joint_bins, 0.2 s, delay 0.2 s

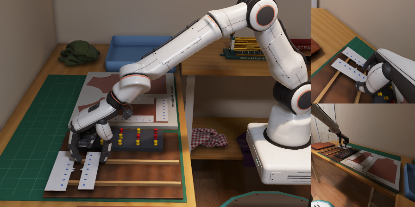R joints -20 27 92 -35 31 33, 739 218 47, 2 0 -100, 100 0 2, 32, tips 21 30 177, 21 103 178, 9 62 105, -14 57 94, -30 56 85. Torso joints 347. Base. Camera 547 1293 785, -1 -89 -46, -100 0 1

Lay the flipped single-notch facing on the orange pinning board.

128 129 129 126 126 131 59 128 128 128 128 128 128 128 128 128 128 128 128 128 128 128 128 128 128 128
